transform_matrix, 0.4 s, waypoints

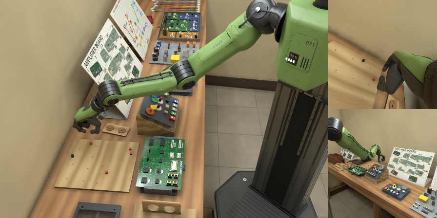R 613 -501 63, 0 0 -100, 58 -82 0, 7, tips 17 31 107, 18 63 108, 6 44 74, -10 40 66. Base. Camera 980 330 894, -51 -57 -64, -73 69 -2
matrix: 0.817 0.577 -0.001 0.613 0.577 -0.817 0.002 -0.501 0.000 -0.003 -1.000 0.063; gripper: 0.007; thumb: 0.017 0.031 0.107; index: 0.018 0.063 0.108; middle: 0.006 0.044 0.074; ring: -0.010 0.040 0.066
base: 0.000 0.000 0.000

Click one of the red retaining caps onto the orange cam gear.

matrix: 0.817 0.576 -0.003 0.611 0.576 -0.817 0.002 -0.503 -0.001 -0.003 -1.000 0.055; gripper: 0.008; index: 0.017 0.063 0.108; ring: -0.010 0.040 0.065
